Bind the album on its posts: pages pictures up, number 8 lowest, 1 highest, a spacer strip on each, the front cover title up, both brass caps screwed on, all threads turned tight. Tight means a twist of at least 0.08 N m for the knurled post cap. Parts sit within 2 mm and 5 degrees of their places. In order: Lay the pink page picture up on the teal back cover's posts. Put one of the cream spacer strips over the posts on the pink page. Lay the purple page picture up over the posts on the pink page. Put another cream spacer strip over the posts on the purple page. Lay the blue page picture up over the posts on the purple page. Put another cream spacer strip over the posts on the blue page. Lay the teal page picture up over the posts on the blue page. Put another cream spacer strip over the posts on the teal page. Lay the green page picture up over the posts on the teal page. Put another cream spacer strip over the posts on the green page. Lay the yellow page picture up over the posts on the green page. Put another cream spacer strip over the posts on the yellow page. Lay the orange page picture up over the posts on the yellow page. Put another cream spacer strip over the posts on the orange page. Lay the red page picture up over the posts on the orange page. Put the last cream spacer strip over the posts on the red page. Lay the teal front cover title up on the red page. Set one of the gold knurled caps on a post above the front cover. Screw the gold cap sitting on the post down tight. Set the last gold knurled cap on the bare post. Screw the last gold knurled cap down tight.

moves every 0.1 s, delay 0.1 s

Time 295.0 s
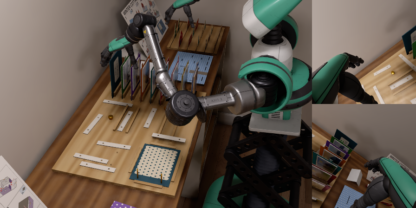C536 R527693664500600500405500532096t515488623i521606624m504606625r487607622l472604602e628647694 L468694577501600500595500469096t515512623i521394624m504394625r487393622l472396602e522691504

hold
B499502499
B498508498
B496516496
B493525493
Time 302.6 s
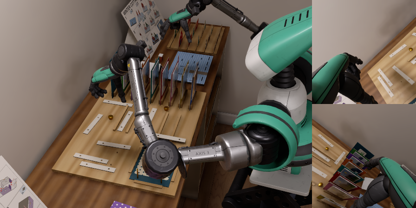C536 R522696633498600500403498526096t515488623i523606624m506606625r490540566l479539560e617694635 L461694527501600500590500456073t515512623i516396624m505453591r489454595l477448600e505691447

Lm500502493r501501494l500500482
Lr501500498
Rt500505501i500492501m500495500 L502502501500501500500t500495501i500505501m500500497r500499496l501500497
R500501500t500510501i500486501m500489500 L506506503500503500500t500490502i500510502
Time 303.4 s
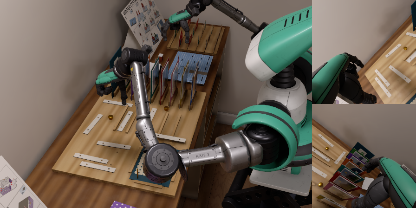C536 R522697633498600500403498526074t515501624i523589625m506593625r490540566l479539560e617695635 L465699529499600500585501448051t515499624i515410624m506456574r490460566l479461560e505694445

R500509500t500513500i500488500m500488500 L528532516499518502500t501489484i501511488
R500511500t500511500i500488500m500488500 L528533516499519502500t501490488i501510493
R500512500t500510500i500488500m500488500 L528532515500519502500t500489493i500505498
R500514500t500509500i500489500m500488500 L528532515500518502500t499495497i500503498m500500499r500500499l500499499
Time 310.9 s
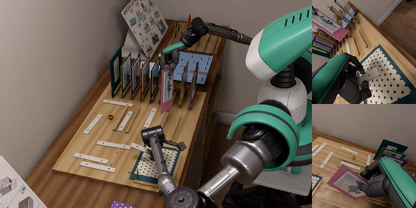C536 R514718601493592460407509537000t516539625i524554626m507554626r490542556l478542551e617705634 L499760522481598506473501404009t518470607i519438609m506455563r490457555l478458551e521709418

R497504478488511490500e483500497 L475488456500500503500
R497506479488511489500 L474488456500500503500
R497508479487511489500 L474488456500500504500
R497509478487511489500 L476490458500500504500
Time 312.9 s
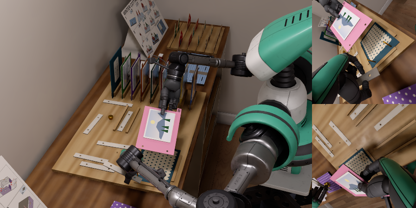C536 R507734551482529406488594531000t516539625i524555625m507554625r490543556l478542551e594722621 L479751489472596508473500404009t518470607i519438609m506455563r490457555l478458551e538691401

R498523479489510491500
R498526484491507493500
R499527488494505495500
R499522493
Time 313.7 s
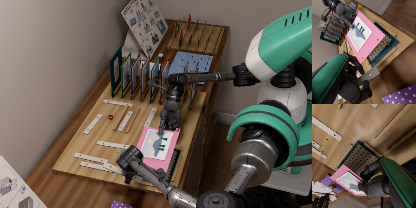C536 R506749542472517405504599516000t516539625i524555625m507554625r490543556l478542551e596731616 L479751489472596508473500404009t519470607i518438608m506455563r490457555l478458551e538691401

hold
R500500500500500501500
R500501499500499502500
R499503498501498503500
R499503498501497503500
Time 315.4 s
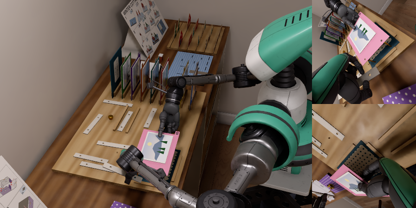C536 R505752541475516404498598517000t516539625i524555625m507554625r490543556l478542551e596732615 L479751489472596508473500404009t519470607i518438608m506455563r490457555l478458551e538691401

R500506500
R500507500
R500507500
R500506500
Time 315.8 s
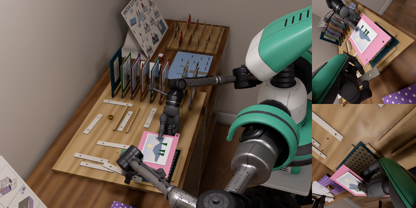C536 R506754541475516404498598517000t516539625i524555625m507554625r490543556l478542551e596733615 L479751489472596508473500404009t519470607i518438609m506455563r490457555l478458551e538691401

R500504500
hold
hold
hold
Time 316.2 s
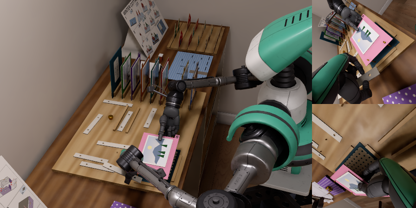C536 R506756541475516404497598517000t516539625i524555625m507554625r490543556l478542551e597734614 L479751489472596508473500404009t519470607i518438609m506455563r490457555l478458551e538691401

R500503500501500500500
R500506500501500499500
R500512500502500499500
R500516500503500499500t501511496i499496498m499496498
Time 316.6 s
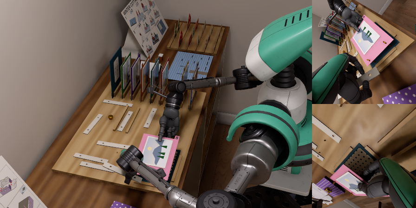C536 R505758541475518405498598519000t516539625i524555625m507554625r490543556l478542551e597734614 L479751489472596508473500404009t519470607i518438609m506455563r490457555l478458551e538691401

R500515500506500498500t500504499i500499500m500499500
R501512500509501496500t500499500i500501500m500501500
R501508500513501494500t500498500i500501500m500501500
R500504500516501493500t500498500i500501500m500502500
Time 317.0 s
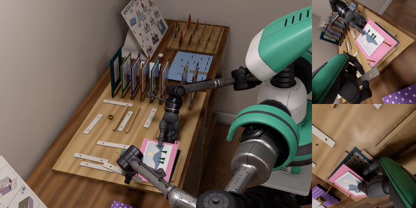C536 R506764541476528407502596528003t516537625i524556625m507555626r490543556l478542551e595734613 L479751489472596508473500404009t519470607i518438609m506455563r490457555l478458551e538691401

R500502500518501493500t500498500i500502500m500502500
R500503500519501493500t500495500i500505500m500506500r500499501l500499501
R500503499519501493500i500505500r500500503
R500502500518501493500i500504500r500498506l501498505e476485492
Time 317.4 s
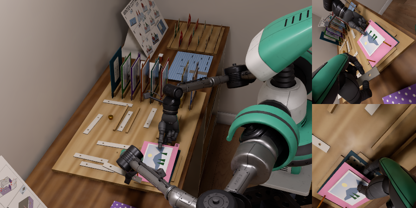C536 R506767542479553418512585551011t516534625i524560625m507560626r490543557l478541551e587729611 L479751489472596508473500404009t519470607i518438609m506455563r490457555l478458551e538691401

R501501504516501494500r500499503l501499504 Lt498494497i501508496
R502501510513501496500r500497504 L501500501
R505498518508500497500r500498504l500500502 L506501504499500498500
R508494525504500498500 L514504509499499496500
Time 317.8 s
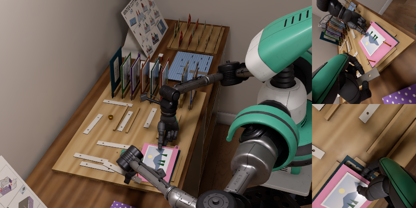C536 R506768544482570431519571568015t516532625i524563625m507562626r490540562l478540555e579724609 L479751489472596508473500404009t517470607i518438608m506455563r490457555l478458551e538691401

R508484530t499500500i500499500l500500502 L525508517498498493500
R509475531r500501501 L534511523498497490500
R508466529r500501501l500500502 L538512525497496488500
R507463526 L537512524497496488500
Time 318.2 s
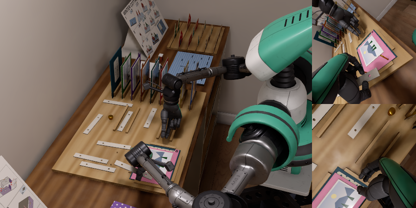C536 R510760557483572432520570569015t515532625i524562625m507562626r490540565l478540558e584721615 L491755496483598504476500403009t517470607i518438608m506455563r490457555l478458551e536693402

R505469519r500500501l501500501 L529510519498497491500
R503480512l501500501 L519507513499498494500
R502490505 L509503506
L503501502500499499500
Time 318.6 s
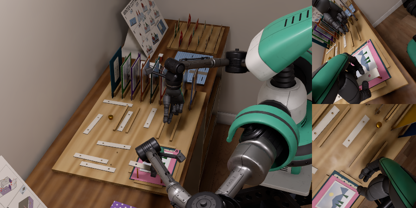C536 R512749564483572432520570569015t515532625i524562625m507562626r490540566l479539559e587716619 L502759503494600501480499402009t517470607i518438608m506455563r490457555l478458551e532698405

hold
Lt501494496
hold
L500500500500500499500
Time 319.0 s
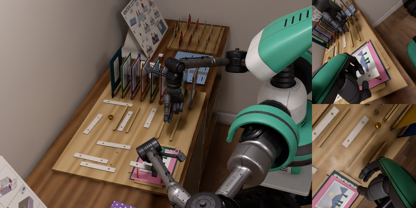C536 R512749564483572432520570569015t515532625i524562625m507562626r490540566l479539560e587716620 L502759503495600501481499402009t517470607i518438608m506455563r490457555l478458551e532698405

L500501500500500498500
L501502500500500497500
L501503500499500496500
L500504500499500495500
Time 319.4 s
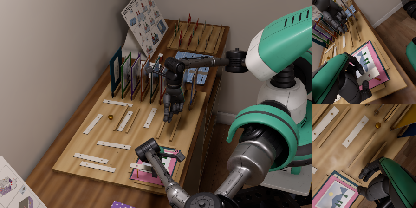C536 R512749564483572432520570569015t515532625i524562625m507562626r490540566l479539560e587716620 L502760503498600500481500402009t518470607i518438608m506455563r490457555l478458551e532699405

L500505500500500496500e496501504
L500506500500500498500
L501506500
R500500500 L501507500
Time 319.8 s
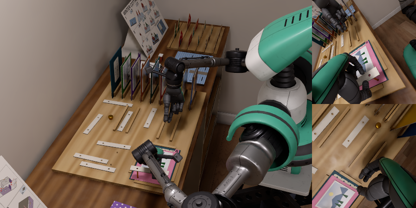C536 R512749564483572432520570569015t515532625i524562625m507562626r490540566l479539560e587716620 L502762503503600500481500402009t518470607i518438608m506455563r490457555l478458551e530699407

L500507500
L500508500
L500508500
L500503500
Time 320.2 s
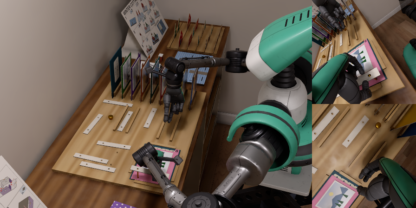C536 R512749564483572432520570569015t515532625i524562625m507562626r490540566l479539560e587716620 L503765503503600500481500402009t518470607i518438608m506455563r490457555l478458551e530700407

hold
hold
hold
L500498500
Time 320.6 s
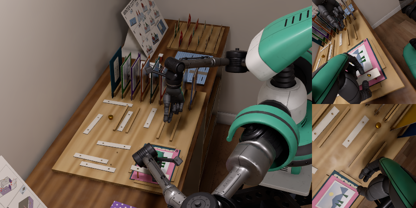C536 R512749564483572432520570569015t515532625i524562625m507562626r490540566l479539560e587716620 L503765503503600500481500402009t518470607i518438608m506455563r490457555l478458551e530700407

L500496500
L500493500
L500491500
L500490500
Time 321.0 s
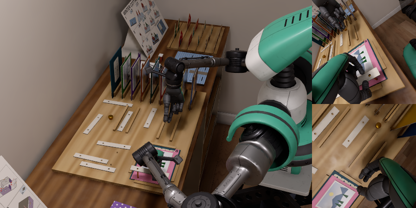C536 R512749564483572432520570569015t515532625i524562625m507562626r490540566l479539560e587716620 L503763503502600500481500402009t518470607i518438608m506455563r490457555l478458551e530700407

L500490500
L500492500
L500495500
hold
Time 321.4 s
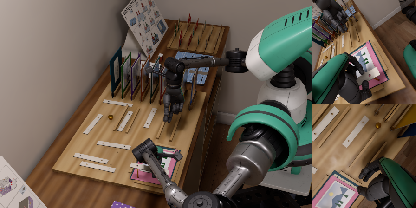C536 R512749564483572432520570569015t515532625i524562625m507562626r490540566l479539560e587716620 L503760503502600500481500402009t518470607i518438608m506455563r490457555l478458551e531699406

hold
hold
L500500501500500499500
L500500501499501498500
L500501501499502497500
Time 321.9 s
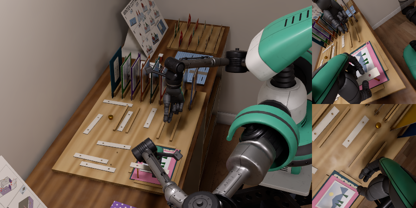C536 R512749564483572432520570569015t515532625i524562625m507562626r490540566l479539560e587716620 L503760503503600500481500402009t518470607i518438608m506455563r490457555l478458551e530699406

L500502500499503496500
L500503500499503496500
L500504501499503497500
L500505500
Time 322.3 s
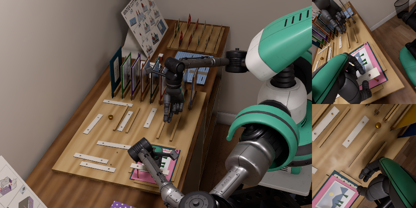C536 R512749564483572432520570569015t515532625i524562625m507562626r490540566l479539560e587716620 L503761503508600498477500403009t518470607i518438608m506455563r490457555l478458551e529701408

L500506500
L500507500500500499500
L500507500
L501506500
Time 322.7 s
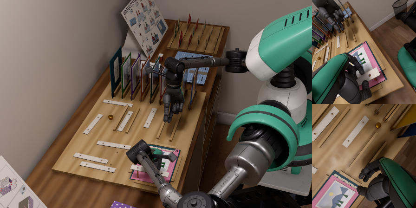C536 R512749564483572432520570569015t515532625i524562625m507562626r490540566l479539560e587716620 L503763503510599498476500403009t518470607i518438608m506455563r490457555l478458551e528702409

L500504500
hold
hold
hold
R498497504502498501500 L500504500
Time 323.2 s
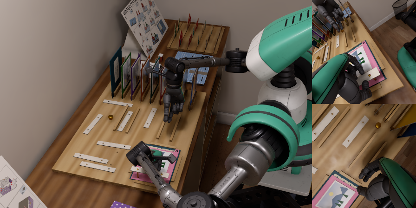C536 R512749564483572432520570569015t515532625i524562625m507562626r490540566l479539560e587716620 L503764503510599498476500403009t518470607i518438608m506455563r490457555l478458551e528703410

R495494510503495502500 L500507500
R491490517505491503500e498487504 L501513500
R488486523506487503500 L500515500
R487483527508485504500 L500516500
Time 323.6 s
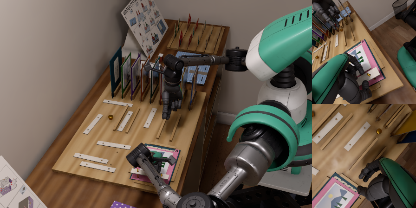C536 R510747568486574434513567573015t515532625i524562625m507562626r490540566l479539560e586713620 L503767503510599498476500403009t518470607i518438608m506455563r490457555l478458551e528704410

R486482529508484505500 L500515500t499496498i501506497
R486482529508484505500 L501511499t500499499i501502499
R485482529509484505500 L500506499t500501500i500499500
R486482529509483505500 Lt500502500
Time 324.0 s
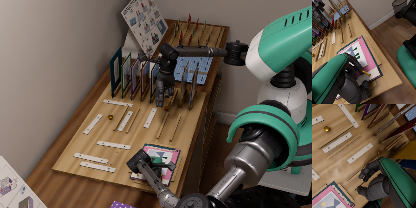C536 R505740580496580440492559580015t515532625i524562625m507562626r490540566l479539560e585707622 L503773503510599498476500403009t518470607i518438608m506455563r490457555l478458551e527706411

R486482529509483506500 Lt500503500i499498500
R486482529508484506500 Lt499506500i499493500m500501504r500502504l500501503
R486482529509484506500 L501498500m500500506
R486481529509484506500 L500494500m500500506r500502507l501502506
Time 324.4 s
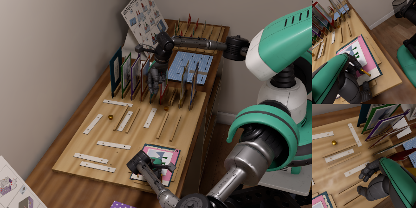C536 R499733592503587450469548582015t515532625i524562625m507562626r490540566l479539560e584701623 L503774503510599498476500403014t518474607i517435608m506456564r490457556l478458552e527706411

R487481529509484506500 L500489500i500498499m500500506r500500504l500501503
R487482529508484505500 L500482500t500499499m500501505r500500504l500500503
R487482529509484505500 L500477501
R487482529509484506500e501487502 L497474503500501501500r500500502l501500502
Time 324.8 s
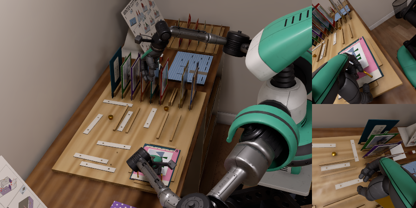C536 R494725605506592462447535577015t515532625i524562625m507562626r490540566l479539560e584697623 L503770503510599498476500403019t517477607i517430608m506456573r490459563l478460557e528705410

R487482529509484506500 L493475505500501502500r500500502
R487483529508484506500 L483480511501501504500
R486486529509484505500 L473487518501501506500r500501501l500501501e485505516
R486491529509484505500 L463494523502501508500
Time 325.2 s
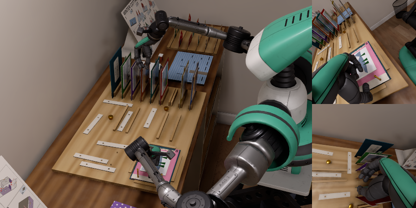C536 R488718617506597475428522566015t515532625i524562625m507562626r490540566l479539560e584692624 L499760505507600498475500403018t517476606i517430607m506457574r490459565l478460559e526703411

R486497529509484505500 L457500525502501508500
R487502529509484506500 L454505524502501507500l501500500
R487504529509484506500 L452507522502501506500
R488505528508484505500 L451509520501501506500
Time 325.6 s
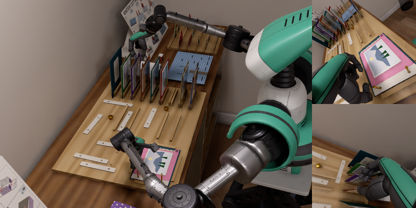C536 R482716630504599489413509549015t515532625i524562625m507562626r490540566l479539560e584691623 L482759515497600501473500404018t517476606i517430607m506457574r490460566l478461559e518708422

R489505525507486505500 L451509520501501505500
R492504519506489504500 L451510520501501505500e484505540
R495502513505493503500 L452510519501501505500
R497500506 L454510518501500505500
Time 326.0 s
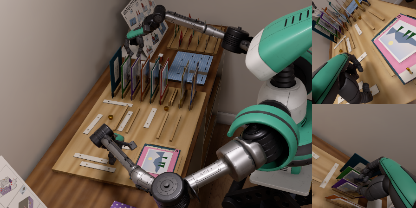C536 R478719641499600500405499531015t515532625i524562625m507562626r490540566l479539560e583692622 L462763524491600503472500404018t517476606i517430607m506457574r490460566l479461559e511713438

L458509516501500505500
R500499499500500500500 L467506512501500504500
L479504508
L490502504500500502500
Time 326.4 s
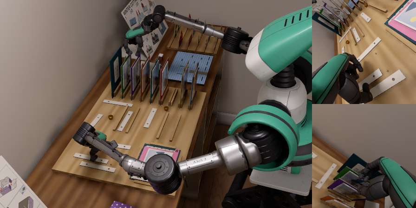C536 R477719643498600502404497528015t515532625i524562625m507562626r490540566l479539560e582692622 L444766531486599504471500404018t517476606i517430607m506457574r490460566l479461559e507713456

hold
hold
hold
R501503500 L500503500
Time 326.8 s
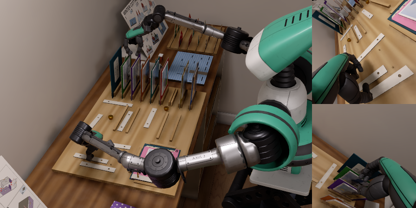C536 R477719642498600502404497528015t515532625i524562625m507562626r490540566l479539560e582692622 L442767532485599504471499404018t517476606i517430607m506457574r490460566l479461559e506712460

R501507500 L500505500
R501513501 L500509500
R501517500499499500500 L500511500501501500500
R501520500 L500513501
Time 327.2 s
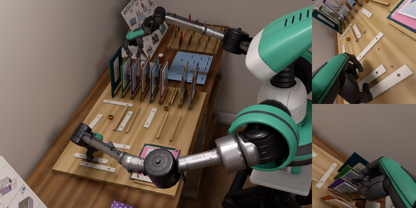C536 R477722643498600502404497528015t515532625i524562625m507562626r490540566l479539560e583694622 L442769532485599504471499404018t517476606i517430607m506457574r490460566l479461559e507713460

R500520500 L500512501
R500520500 L500509500
R500519500e502505501 L500507500
R500514500 L500505500
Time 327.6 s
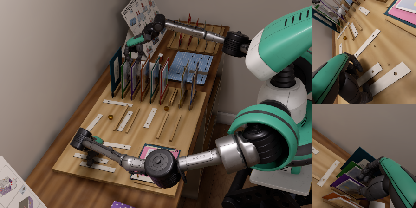C536 R477730643498600501404498527015t515532625i524562625m507562626r490540566l479539560e584698623 L442774532485599505471500404018t517476606i517430607m506457574r490460566l479461559e507715462

R500509500
L500502499t500501501
hold
hold
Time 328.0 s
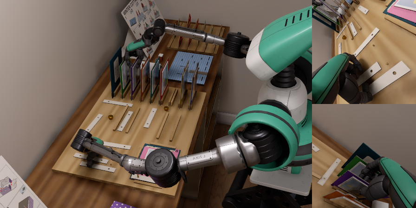C536 R477735643498600501404498527015t515532625i524562625m507562626r490540566l479539560e584699623 L442775532485599505471500404018t517476605i517430607m506457574r490460566l479461559e507715463

Rt500506500i500495500m499494500 Lt501496501i501505500
hold
Rt500506500i500495500m500494500 Li500505500
Rt500506500i500495500m500494500 Lt500498501i500505501
Rt500506499i500495500m500494499 Li500505500
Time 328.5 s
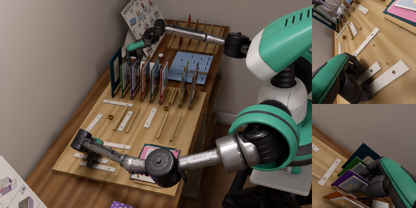C536 R477734642498600501404497527004t515537625i524557625m506556626r490540566l479539560e584699623 L442775532484599505471500404012t517473606i518435607m506457574r490460566l479461559e507715463

Rt500503499m500498499 Lt500498501i500505500
Rt501509497m500496497r500500499l500500499 Lt501497501i501505500
Rt501514496i498496498m499494497r500500497l500500497 Lt501500500i500502499
Rt502517494i498495497m499492496 Lt501497498i501504497m500500499r500500498l500500499
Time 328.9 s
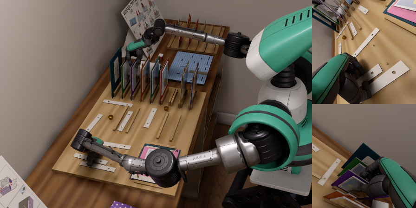C536 R477734642498600501404497527001t515538625i524554626m507554626r490540566l479539559e584699623 L442775532484599505471500404009t517471606i518439609m506457574r490460566l479461559e507715463

Ri498494497r500500497l501500497 Lt500494497i501506496m500500497r500500497l500500497
Rt502515494r500500497 Lt500494498i501507496r500500497l501500497
Rt502514495r500500497l501501498 Lt500495499i501507498m500500497r500500497
Rr500500497l500500498 Lt500500501i500502500m500500497r500500497l501499498
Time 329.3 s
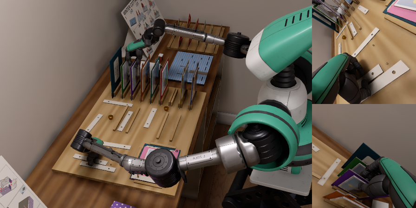C536 R477734643498600501404498527000t515540625i523555625m506555626r490540562l479539556e584699623 L442775532485599505470500404002t517467604i519443606m507457571r490460563l479461557e507716463

Lt501500501i500501501m500500497r500500497l500499498
R500500500r500501497l500500498 Lt501500501i500501501r500499498
Lt501501501i500500501
R500498500 Lt500505503i499494501m500500502r500500502l500500502
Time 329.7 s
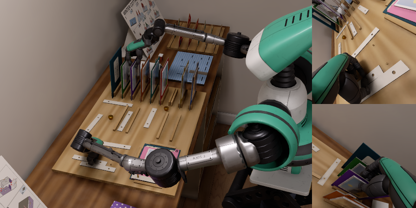C536 R477734643498600501404497527000t515539625i523555625m506555626r491540559l479540553e584699623 L442775532485599505471500404000t517464604i519445606m507457568r490460560l479460554e507716463

R499495501t501514495r499501498l500501499 Lt499510502i498487501m500501504r500500504
R499489500 Lt499511503i498486501r500500504
R498484497499500500500 Lt500510502m500501503r500500504l500500502
R497480492498500501500r500502499l500501499 Lt500507502m500499503r500500502
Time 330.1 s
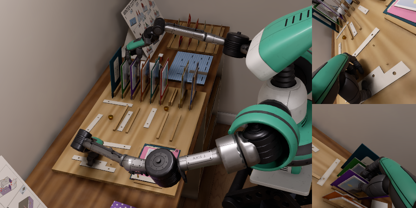C536 R477733643498600501404498527000t515539625i523555625m506555626r490541557l479541552e584698623 L442775532485599505471500404011t517472605i517434608m507458571r490459563l478460556e507715463

R495481482494500502500 Lt500506502l500500502
R492483468489500503500 Lr500500501
R489484458485500503500 L500500499
R487486453483500504500 L500498499t501502501l501501501
